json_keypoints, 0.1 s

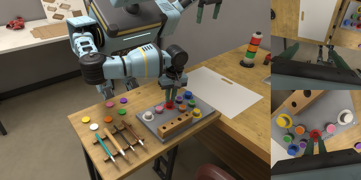R 516 -59 62, 0 -1 -100, -34 -94 1, 15. L 367 285 316, 0 0 -100, 0 -100 0, 110. Base. Camera 990 -563 610, -67 45 -59, 56 83 0
{"right": {"points": [515.5, -57.5, 182.0, 521.6, -42.6, 61.8, 509.8, -75.6, 62.3]}, "left": {"points": [366.4, 284.9, 436.2, 366.6, 219.9, 316.2, 366.4, 349.9, 316.2]}, "base": [0.0, 0.0, 0.000]}

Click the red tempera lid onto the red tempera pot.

{"right": {"points": [515.7, -57.5, 178.5, 521.6, -42.6, 58.3, 509.8, -75.6, 58.8]}, "left": {"points": [366.6, 285.0, 435.9, 366.8, 219.9, 316.0, 366.6, 349.9, 315.9]}, "base": [-0.1, -0.1, 0.000]}
